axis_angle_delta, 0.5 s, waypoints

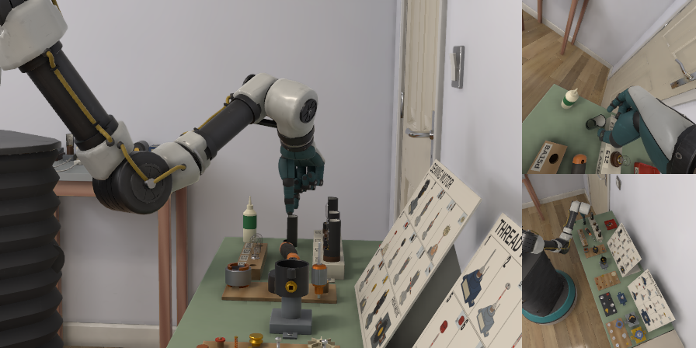R 586 -203 81, 0 0 -100, 82 57 0, 23, tips 15 20 124, 15 73 125, 6 43 74, -10 40 66, -21 39 59. Base. Camera -418 -1202 357, 67 73 -15, 74 -68 1

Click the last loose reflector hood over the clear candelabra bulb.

position: -0.1 0.2 -3.9; rotation: 0.05 0.09 -1.00 1.8; gripper: 2.3; thumb: 0.0 0.0 0.0; index: 0.0 0.0 0.0; middle: 0.0 0.1 -0.1; ring: 0.0 0.0 0.0; little: 0.0 0.1 -0.1
base: 0.0 0.0 0.0
